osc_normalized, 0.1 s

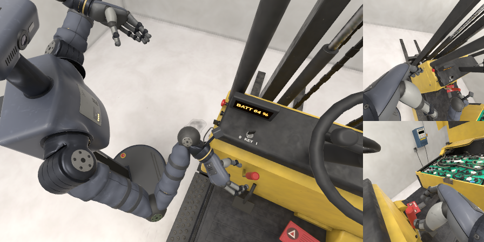R 534 -386 1167, 77 -27 -57, -30 -95 3, 55, tips 15 12 124, 24 82 125, 6 82 125, -10 40 67, -21 39 59. L 341 74 1425, 26 -83 -49, -80 -47 37, 96, tips 15 12 123, 21 -106 124, 4 -106 125, -13 -107 122, -28 -104 102. Camera 336 -422 1766, 12 45 -89, 94 -34 -4

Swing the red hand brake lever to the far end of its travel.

[0.002, 0.009, -0.008, 0.008, 0.001, 0.002, -0.15, 0.000, 0.000, 0.000, 0.000, 0.000, 0.000, 0.000, 0.000, 0.000, 0.000, 0.000, 0.000, 0.000, 0.000, 0.000, 0.000, 0.000, 0.000, 0.000, 0.000, 0.000, -1.00, 0.000, 0.000, 0.000, 0.000, 0.000, 0.000, 0.000, 0.000, 0.000, 0.000, 0.000, 0.000, 0.000, 0.000, 0.000]
